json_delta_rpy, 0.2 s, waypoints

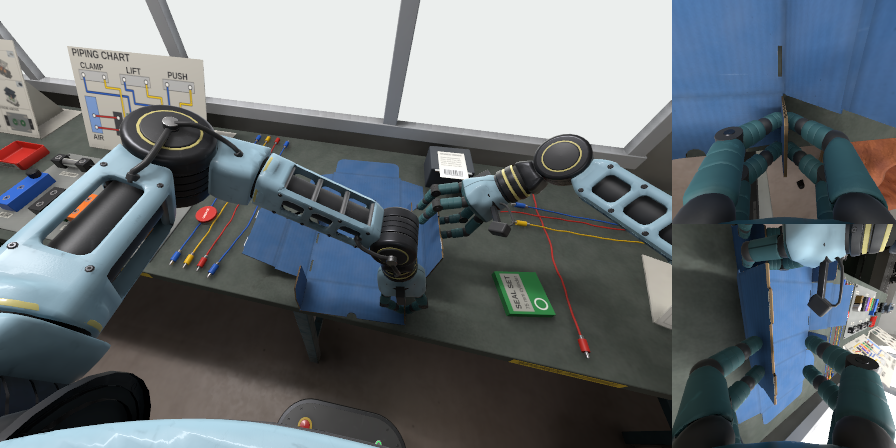R 505 -110 153, -4 67 -74, -4 74 67, 44, tips 19 -30 131, 19 30 131, -19 29 131, -19 -30 131. L 373 -81 42, 1 -25 -97, 5 -97 25, 0, tips 19 6 130, 19 -7 130, -19 -7 130, -19 6 130. Base. Head 11 52. Camera 128 14 578, 61 12 -79, 20 -98 0

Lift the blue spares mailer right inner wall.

{"right": {"position": {"x": 0.6, "y": -14.2, "z": 16.6}, "rotation": {"roll": -0.6, "pitch": -0.2, "yaw": 0.1}, "grip": 0.38, "thumb": {"thumb_x": 0.0, "thumb_y": -0.2, "thumb_z": -0.2}, "index": {"index_x": 0.0, "index_y": -0.1, "index_z": 0.1}, "middle": {"middle_x": 0.0, "middle_y": 0.3, "middle_z": 0.0}, "ring": {"ring_x": 0.0, "ring_y": 0.3, "ring_z": -0.9}}, "left": {"position": {"x": -0.3, "y": -0.4, "z": -0.6}, "rotation": {"roll": 0.0, "pitch": 0.1, "yaw": 0.0}, "thumb": {"thumb_x": 0.0, "thumb_y": -21.0, "thumb_z": -12.3}, "index": {"index_x": 0.0, "index_y": 30.3, "index_z": -20.6}, "middle": {"middle_x": 0.0, "middle_y": 28.9, "middle_z": -20.1}, "ring": {"ring_x": 0.0, "ring_y": -30.3, "ring_z": -21.8}}}
